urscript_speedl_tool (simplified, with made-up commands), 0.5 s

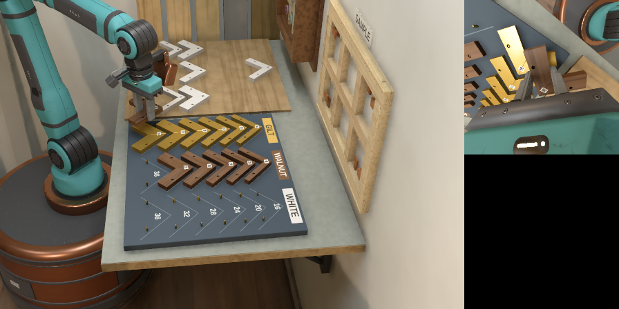R -238 865 1269, 0 100 1, -78 -1 63, 35. Camera 946, 0 62 78, 100 0 0

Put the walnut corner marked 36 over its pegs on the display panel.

speedl(in_tool([0.154, -0.166, 0.004, 0.00, 0.00, 0.00]), a=5)
rq_move(254)
